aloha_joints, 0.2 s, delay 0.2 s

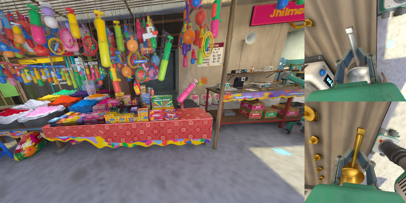R joints 156 5 34 100 -20 -63 -51, 449 -112 331, 0 0 -100, -100 0 0, 14. L joints 132 38 67 103 121 88 -32, 465 221 333, 1 0 -100, -100 -1 -1, 15. Torso joints 102. Base. Camera -1549 2667 829, 95 5 -31, 2 -100 -8
[2.301, 0.664, 1.168, 1.797, 2.117, 1.528, -0.557, 0.13, 2.716, 0.088, 0.596, 1.744, -0.346, -1.100, -0.882, 0.12, 0.102, 0.000, 0.000, 0.000]

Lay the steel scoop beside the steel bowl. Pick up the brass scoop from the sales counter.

[2.406, 0.853, 1.143, 1.969, 2.133, 1.596, -0.503, 0.00, 2.856, 0.154, 0.625, 1.938, -0.329, -1.077, -0.829, 0.00, 0.102, 0.000, 0.000, 0.000]
